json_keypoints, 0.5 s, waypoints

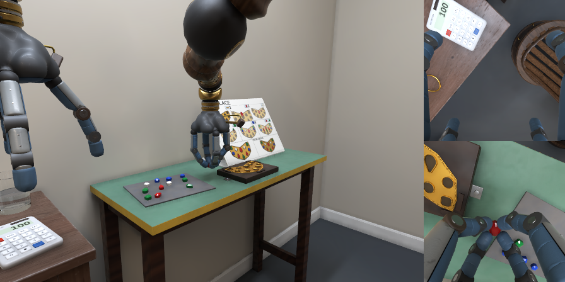R 702 -325 67, 0 0 -100, 36 93 0, 17, tips 0 -18 178, 19 0 178, 0 19 179, -18 0 178. L 468 220 223, 0 0 -100, 0 -100 0, 195, tips 0 110 179, 110 0 179, 0 -110 179, -110 0 179. Camera -4 240 323, 76 -62 -20, -63 -78 0
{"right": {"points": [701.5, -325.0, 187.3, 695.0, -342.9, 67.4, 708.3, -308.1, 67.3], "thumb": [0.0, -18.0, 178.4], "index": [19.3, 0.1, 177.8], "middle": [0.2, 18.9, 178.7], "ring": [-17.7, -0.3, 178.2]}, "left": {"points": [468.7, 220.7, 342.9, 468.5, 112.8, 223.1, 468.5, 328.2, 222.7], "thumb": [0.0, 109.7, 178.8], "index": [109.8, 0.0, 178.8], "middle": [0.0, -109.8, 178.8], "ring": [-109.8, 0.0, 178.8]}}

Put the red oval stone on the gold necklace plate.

{"right": {"points": [716.1, -484.9, 200.6, 708.9, -494.2, 80.7, 723.4, -477.0, 80.6], "thumb": [0.0, -15.0, 177.0], "index": [15.3, -1.0, 175.8], "middle": [0.2, 13.4, 176.3], "ring": [-13.3, 0.1, 176.0]}, "left": {"points": [468.9, 219.3, 343.1, 468.8, 111.6, 223.1, 468.7, 327.0, 223.1]}}
